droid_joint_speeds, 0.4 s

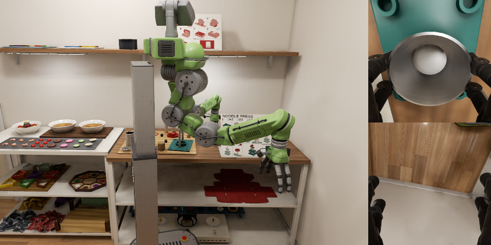R joints 37 -26 80 62 114 155 -14, 379 -423 987, 0 0 -100, 0 100 0, 126, tips 18 -74 147, 18 74 147, -18 74 147, -18 -74 147. L joints 40 28 3 70 134 127 -11, 462 525 858, -1 1 -100, 27 96 0, 84, tips 18 53 147, 18 -47 147, -18 -46 147, -18 47 146. Torso joints 776. Base. Camera -201 -1240 1522, 22 93 -30, 97 -23 1

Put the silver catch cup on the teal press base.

[0.00, 0.00, 0.00, 0.00, 0.00, 0.00, 0.00, 0.00, 0.000, 0.000, 0.000, 0.000, 0.000, 0.000, 0.000, 0.000, 0.000, 0.000, 0.000, 0.000, -0.01, 0.03, -0.09, -0.10, 0.13, -0.23, 0.15, 0.46, 0.000, 0.000, 0.000, 0.000, 0.000, 0.000, 0.000, 0.000, 0.000, 0.000, 0.000, 0.000, 0.000, 0.000, 0.000, 0.000]
